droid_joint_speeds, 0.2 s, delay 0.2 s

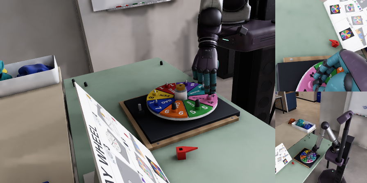R joints -35 31 -1 135 156 24 -170, 341 248 89, 0 0 -100, 65 76 0, 7, tips 15 33 124, 24 55 125, 7 56 125, -10 43 56, -22 42 51. Torso joints 720. Base. Camera 758 813 448, -25 -86 -45, -93 34 -12

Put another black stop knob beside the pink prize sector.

[-0.02, 0.02, -0.04, 0.00, -0.02, 0.03, 0.03, 1.00, 0.000, 0.000, 0.000, 0.000, 0.000, 0.000, 0.000, 0.000, 0.000, 0.000, 0.000, 0.000, 0.000, 0.000, 0.000, 0.001, 0.000, 0.000, 0.00]
